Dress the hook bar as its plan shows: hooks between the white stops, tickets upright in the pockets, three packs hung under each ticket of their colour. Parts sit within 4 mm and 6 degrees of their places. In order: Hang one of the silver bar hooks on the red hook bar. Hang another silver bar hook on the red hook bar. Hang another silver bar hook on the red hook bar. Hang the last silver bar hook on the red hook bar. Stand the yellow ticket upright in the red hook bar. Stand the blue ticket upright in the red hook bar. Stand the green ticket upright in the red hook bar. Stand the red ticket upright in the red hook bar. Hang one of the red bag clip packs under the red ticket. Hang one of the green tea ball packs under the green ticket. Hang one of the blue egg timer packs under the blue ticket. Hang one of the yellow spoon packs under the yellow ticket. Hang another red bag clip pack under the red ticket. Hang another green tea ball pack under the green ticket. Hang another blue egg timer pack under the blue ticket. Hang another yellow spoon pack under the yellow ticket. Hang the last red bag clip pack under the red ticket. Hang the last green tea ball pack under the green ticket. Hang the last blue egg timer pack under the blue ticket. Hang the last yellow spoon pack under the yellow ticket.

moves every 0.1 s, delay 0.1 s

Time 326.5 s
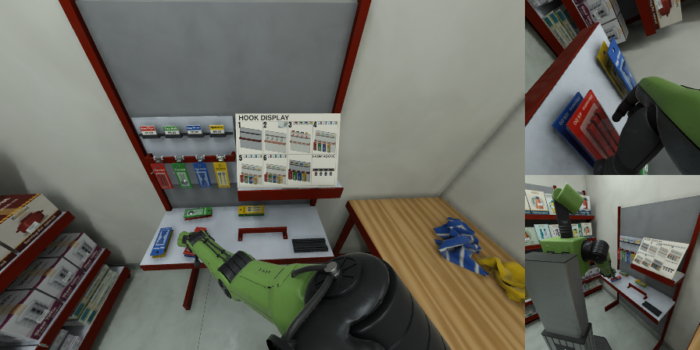C538 R416696368506584554401500511035t515513624i514582625m506544574r490540566e485619299 E456538

Rt500504500i500495500
Rt500503500i500495500
Rt500503500i500495500
Rt501503500i501494500
Rt501504500i501494500
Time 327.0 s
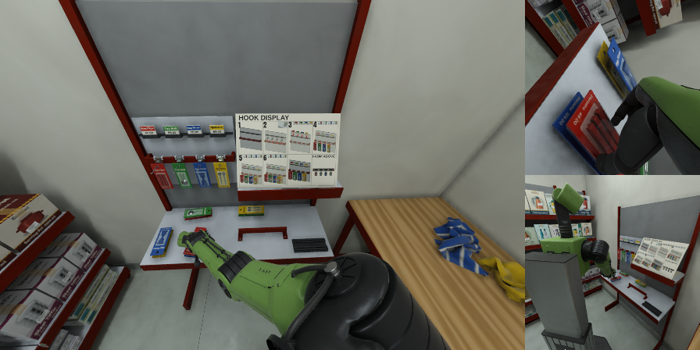C538 R416696368506584554401500511026t515518624i515574626m506544574r490540566e485619299 E456538

Rt501500500i500498500
R500500500t500505499i500495499m500500499r500500499
Rt501510499i501490498m500500497r500500497
hold
Rt500511498i501489498m500500497r500500497
Rm500500497r500500497
Rm500500497
Rt501510499m500500497r500500497
hold
R500499500m500500497r500501497
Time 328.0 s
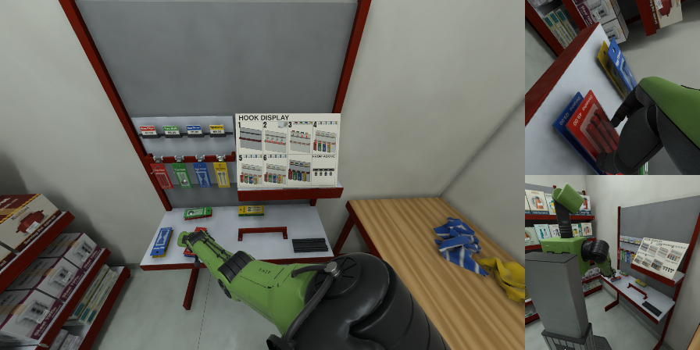C538 R416696368506584554401500511025t515518624i515573625m507544567r490540559e485619299 E456538

R500495500
R500489500t501511498m500500497r500501498
R499481501502499501500
R498474503504499502500
R498468505506499503500m500501498r500502499
